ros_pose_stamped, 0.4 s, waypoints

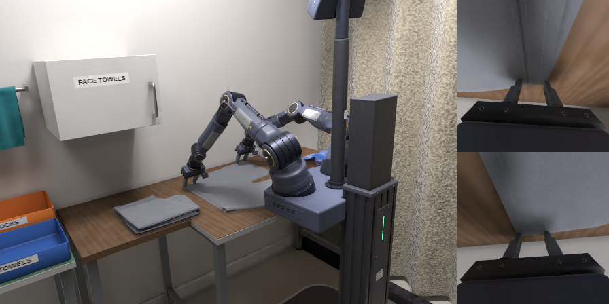R 786 -180 20, 52 -2 -85, 4 100 0, 46. L 684 239 21, 53 -2 -85, 4 100 0, 46. Base. Camera -787 1056 665, 77 -57 -28, -60 -80 -6
right_pose: {position: {x: 0.7864, y: -0.1804, z: 0.0204}, orientation: {x: 0.020, y: 0.962, z: -0.003, w: 0.273}}
right_gripper: {position: 0.0463}
left_pose: {position: {x: 0.6835, y: 0.2390, z: 0.0211}, orientation: {x: 0.017, y: 0.961, z: -0.005, w: 0.277}}
left_gripper: {position: 0.0458}
base: {forward: 0.0000, left: 0.0000, turn_left: 0.000}

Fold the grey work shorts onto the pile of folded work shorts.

right_pose: {position: {x: 0.7864, y: -0.1805, z: 0.0149}, orientation: {x: 0.020, y: 0.962, z: -0.003, w: 0.273}}
left_pose: {position: {x: 0.6833, y: 0.2389, z: 0.0146}, orientation: {x: 0.017, y: 0.960, z: -0.005, w: 0.278}}
base: {forward: 0.0001, left: -0.0001, turn_left: 0.000}
